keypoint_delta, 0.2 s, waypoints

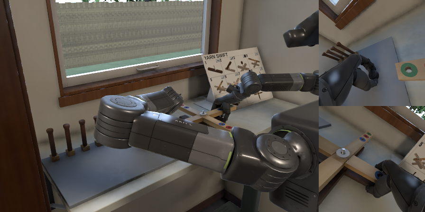R 262 507 1082, -14 98 -10, -61 0 79, 30, tips 15 23 124, 21 68 125, 4 69 125, -13 68 121, -27 65 109. L -52 498 861, 0 100 0, 87 0 -50, 24, tips 15 -25 124, 24 -64 125, 6 -65 125, -10 -40 61, -21 -39 55. Base. Camera 1406, 0 37 93, 100 1 0

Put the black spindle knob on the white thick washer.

R500500500492500511509500489t503534488i499480494m501491496r500496499l500500500 L500487500488500508513499493t502481495i498509498m500507498r500499496l500499497 B500500500
